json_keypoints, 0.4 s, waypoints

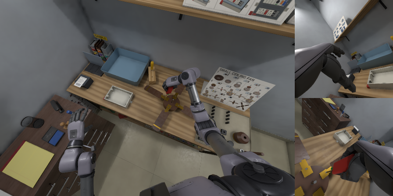R 524 -298 235, 2 -3 -100, 41 91 -1, 35, tips 3 19 123, 22 65 124, 5 71 124, -13 72 122, -32 66 110. L 450 279 328, 70 -12 -71, -70 12 -71, 96, tips 15 12 123, 26 -105 124, 5 -106 125, -16 -106 122, -40 -102 103. Base. Head -18 66. Camera 217 -19 915, 39 -13 -91, -31 -95 0
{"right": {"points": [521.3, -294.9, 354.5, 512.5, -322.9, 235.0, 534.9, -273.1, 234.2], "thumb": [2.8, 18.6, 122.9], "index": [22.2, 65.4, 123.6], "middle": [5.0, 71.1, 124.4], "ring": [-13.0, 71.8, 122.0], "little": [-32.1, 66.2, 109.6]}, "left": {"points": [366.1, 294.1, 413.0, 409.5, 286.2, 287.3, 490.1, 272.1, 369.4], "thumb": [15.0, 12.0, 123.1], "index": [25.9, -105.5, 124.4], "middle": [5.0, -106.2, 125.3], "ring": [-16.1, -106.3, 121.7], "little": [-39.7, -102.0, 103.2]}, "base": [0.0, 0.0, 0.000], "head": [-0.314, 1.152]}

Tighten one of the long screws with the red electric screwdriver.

{"right": {"points": [518.6, -293.4, 350.6, 511.2, -315.1, 231.1, 526.0, -277.7, 230.2], "thumb": [18.3, 60.6, 109.2], "index": [20.7, 49.2, 118.4], "middle": [5.0, 58.6, 121.3], "ring": [-12.9, 64.7, 120.7], "little": [-32.4, 65.9, 109.6]}, "left": {"points": [364.5, 295.0, 412.8, 407.7, 287.2, 286.9, 488.5, 273.1, 369.0], "thumb": [15.0, 11.9, 123.1], "index": [25.9, -105.4, 124.4]}, "base": [-0.1, 0.0, 0.000], "head": [-0.312, 1.152]}
